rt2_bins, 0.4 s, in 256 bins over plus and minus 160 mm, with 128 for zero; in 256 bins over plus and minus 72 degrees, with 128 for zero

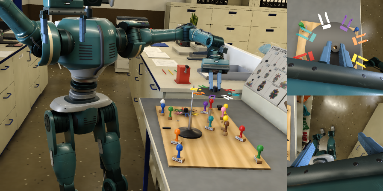R 389 -269 480, 0 0 -100, 0 -100 0, 110. L 505 337 274, 46 -39 -80, -65 -76 -1, 20. Base. Camera 1334 -678 621, -75 58 -30, 60 80 5

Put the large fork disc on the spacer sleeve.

0 128 128 128 128 128 128 0 64 135 148 128 128 141 255 128 128 128
